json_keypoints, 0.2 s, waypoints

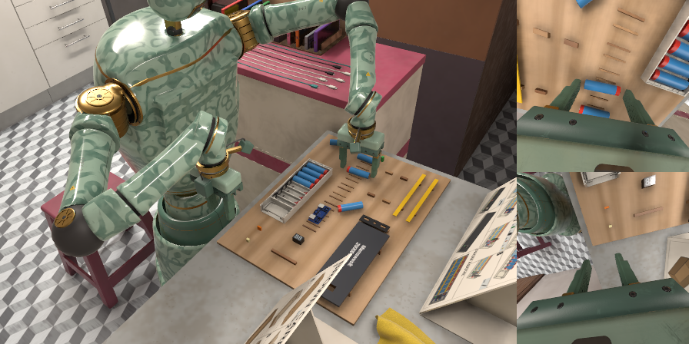R 378 -200 141, -1 0 -100, 100 -2 -1, 44. L 511 196 35, 1 1 -100, -100 -9 -1, 78. Base. Camera 916 -653 851, -51 55 -66, 78 62 -8
{"right": {"points": [379.5, -199.6, 260.7, 346.4, -198.9, 141.0, 410.3, -200.2, 140.4]}, "left": {"points": [509.4, 195.0, 154.8, 462.1, 191.2, 34.2, 559.6, 200.4, 35.4]}, "base": [0.0, 0.0, 0.000]}

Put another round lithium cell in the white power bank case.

{"right": {"points": [379.5, -199.6, 260.6, 346.4, -198.9, 140.9, 410.3, -200.2, 140.3]}, "left": {"points": [509.4, 194.0, 154.3, 474.5, 191.5, 33.8, 547.1, 198.3, 34.7]}}
